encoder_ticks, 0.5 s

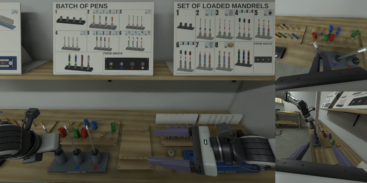R joints 114 52 -143 121 -130 -19 30, 422 -35 1000, 23 91 -34, 97 -24 0, 100. L joints 97 79 -111 135 48 -73 83, 436 353 923, 50 17 -85, 32 -95 0, 11. Torso joints 375. Base. Head 4 31. Camera 160 6 1368, 85 6 -52, 7 -100 0
3346,2641,418,3429,564,1827,2391,100,3155,2949,780,3582,2597,1219,2995,11,375,0,0,2048,2095,2401

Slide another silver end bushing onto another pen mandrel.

3337,2641,421,3427,564,1827,2385,100,3177,2950,767,3585,2605,1217,2994,23,379,0,0,2048,2095,2401
